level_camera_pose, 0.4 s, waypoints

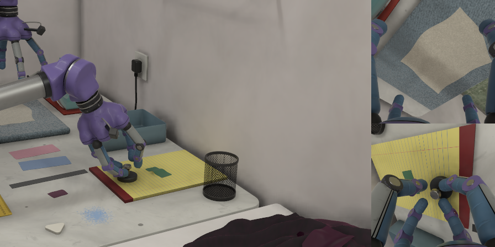R -120 570 1320, 44 87 20, -85 34 39, 36, tips 0 -28 179, 28 0 179, 0 28 179, -28 0 179. L -535 470 1780, 0 100 0, 53 0 -85, 195, tips 0 110 179, 110 0 179, 0 -110 179, -110 0 179. Camera 621, 2 33 94, 100 -5 0
R470643580544587520415534539036t500500500i500500500m500500500r500500500 L366618695500600500553500415195t500500500i500500500m500500500r500500500

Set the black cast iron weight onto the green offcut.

R470644580544587520415534539021t500509500i492500500m500492500r507500500
